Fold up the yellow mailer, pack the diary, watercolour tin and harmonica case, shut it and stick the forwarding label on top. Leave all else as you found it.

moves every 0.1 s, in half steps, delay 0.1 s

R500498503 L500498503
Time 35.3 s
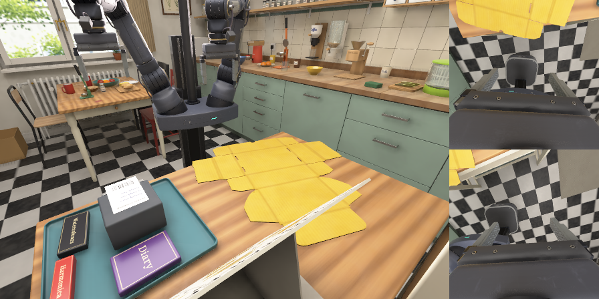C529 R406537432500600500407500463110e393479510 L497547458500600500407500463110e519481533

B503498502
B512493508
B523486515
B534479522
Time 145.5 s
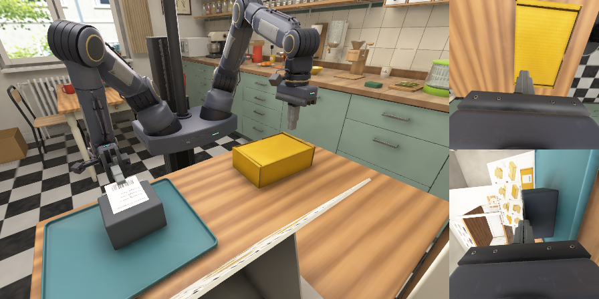C529 R434588358556505418497600504000e413509394 L551571399502600497451504587000e523492472

R500470503
R500452503
R501444506
R509446508
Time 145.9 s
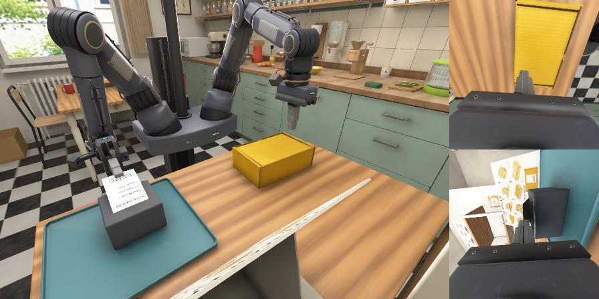C529 R434581358556505418497600504000e412503399 L551571399502600497451504587000e523492472

R526450516
R557466532502502501500e518462544
R587484549e538476524
R605492559503502503500e552488515
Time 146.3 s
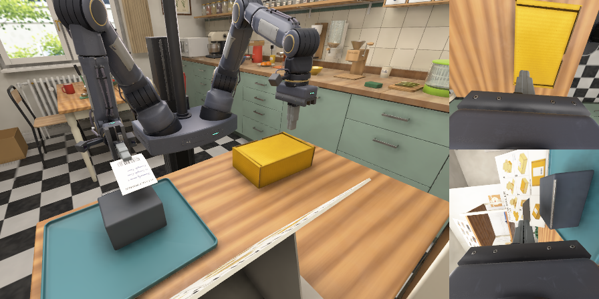C529 R443573363556506417497600505000e413492411 L551571399502600497451504587000e523492472

R612494565503502503500e567490514
R615494568503502503500e579494514
R614496566503504503500e588498519
R612496565e595500527
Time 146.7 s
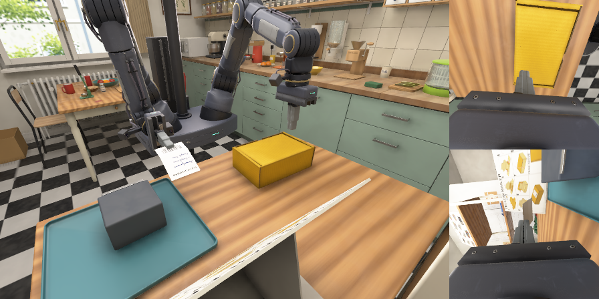C529 R467572375554509416495600508000e426490414 L551571399502600497451504587000e523492472

R611498564502502501500
R603500560502504501500 L500498503
R600500558
R602502559500504500500
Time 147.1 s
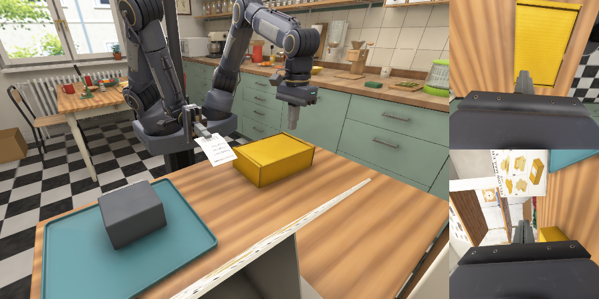C529 R491572389552511415494599509000e446490420 L551571399502600497451504587000e523492472

R600502558
R602504559500502500500
R599504556500502500500
R596504557500502500500
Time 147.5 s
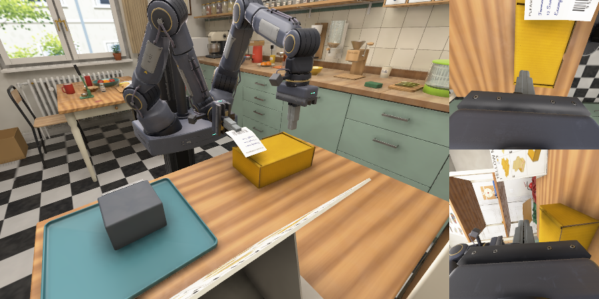C529 R514573401550511414494599509000e462494429 L551571399502600497451504587000e523492472

R582502548
R561502536501500498500
R536500522
R517500511500500500500
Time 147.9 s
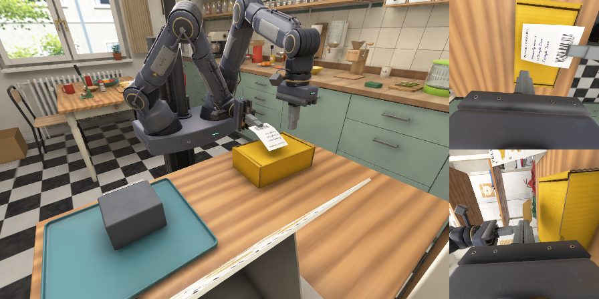C529 R530574409549511414495599509000e472498435 L551571399502600497451504587000e523492472

hold
hold
R497498500
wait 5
R497498500
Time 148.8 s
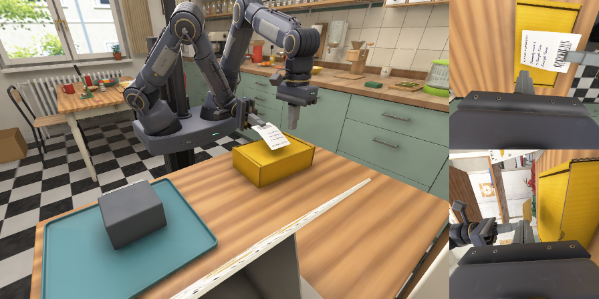C529 R532574410549511414494599509000e474499436 L551571399502600497451504587000e523492472

hold
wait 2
R499512502
R499526502 L497500500
R500540500500502500500 L488510495
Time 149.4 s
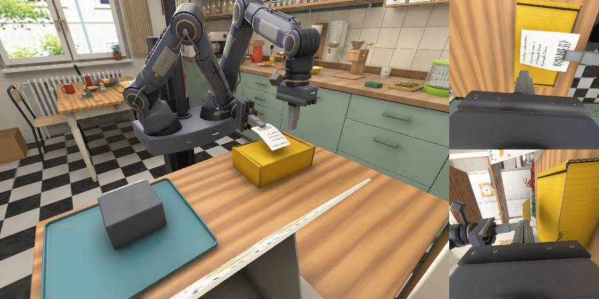C529 R532575410549511414494599509000e474500436 L551571399502600497451504587000e523492472

R499546502 L476522488
R499540502 L460540480
R499530502 L449556473
R499518502 L460562480
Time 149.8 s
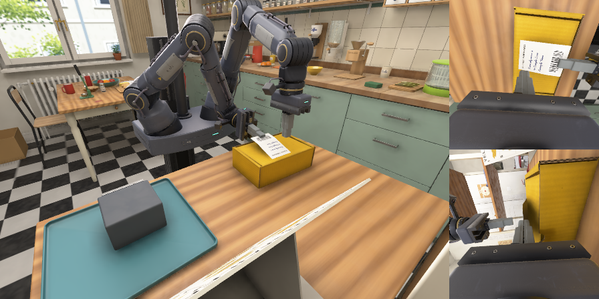C529 R532585410548511413494599509000e481507436 L545578396502600497451503587000e521493469

R499504502498500499510 L479556491
R499498502 L493542499
L499526502e493510486
L499512502e495506491
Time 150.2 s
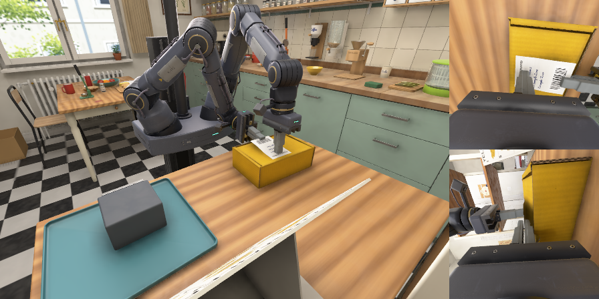C529 R532586410548510413495600508008e483509436 L541589393501600497451504587000e520497464

L499508502
hold
hold
hold
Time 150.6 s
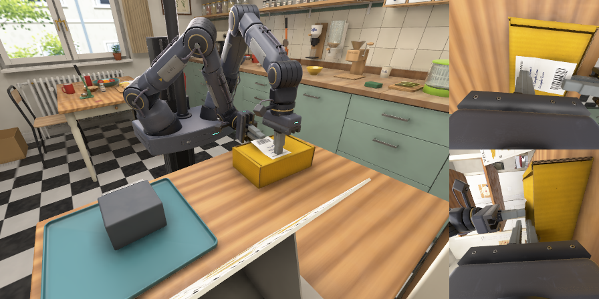C529 R532586410548510413495600508009e483509436 L541589393502600496451504587000e519497463

hold
R490498515
R480494527503500500540
R462484536507500504500
